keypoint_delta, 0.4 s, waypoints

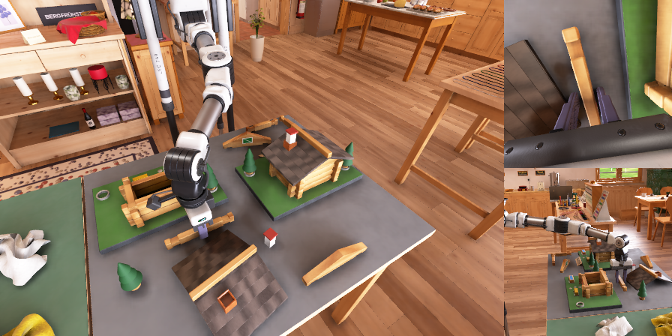R -135 552 370, 1 100 0, -48 0 88, 30. Base. Camera 1372, 0 67 74, 100 0 0

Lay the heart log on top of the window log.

R500503500486501527514501474 B500500500
